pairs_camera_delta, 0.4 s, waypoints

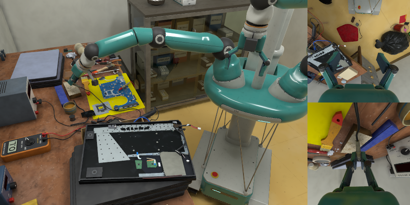R -397 -104 1159, -59 48 65, -46 46 -76, 10. L 295 -103 779, -1 79 61, 91 26 -32, 96. Camera 1465, 1 -79 -61

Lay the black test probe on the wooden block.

R: position x=-15 y=-18 z=+36 rotation rx=+1.0 ry=-1.5 rz=-1.0 grip=-10 | L: position x=+0 y=+0 z=+0
